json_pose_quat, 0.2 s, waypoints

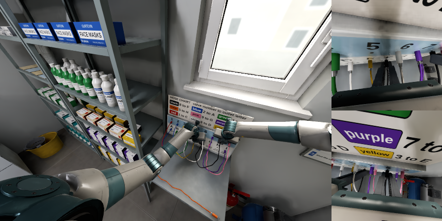R 732 -152 1006, 40 -5 -91, -13 -99 0, 12. L 748 -33 914, 36 -39 -85, -12 -92 37, 12. Base. Camera 133 32 1671, 73 29 -61, 37 -93 0
{"right": {"position": [0.732, -0.152, 1.006], "rotation": [0.013, 0.976, -0.064, 0.207], "gripper": 0.012}, "left": {"position": [0.748, -0.033, 0.914], "rotation": [0.199, 0.961, -0.022, 0.192], "gripper": 0.012}, "base": [0.000, 0.000, 0.000]}

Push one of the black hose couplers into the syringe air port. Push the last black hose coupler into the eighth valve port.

{"right": {"position": [0.745, -0.154, 1.006], "rotation": [0.013, 0.975, -0.063, 0.214], "gripper": 0.000}, "left": {"position": [0.759, -0.035, 0.914], "rotation": [0.200, 0.960, -0.021, 0.197], "gripper": 0.000}}
